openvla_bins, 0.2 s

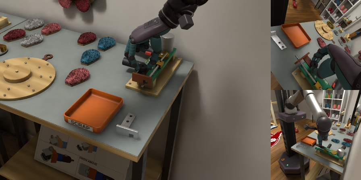R 21 -69 823, -4 80 60, -100 -5 0, 18, tips 15 30 124, 24 62 125, 6 64 125, -10 42 56, -22 42 51. Base. Camera 519, 4 -80 -60

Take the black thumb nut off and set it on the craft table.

128 127 127 130 82 94 8 128 128 128 128 128 128 128 128 128 128 128 128 128 128 128 128 128 128
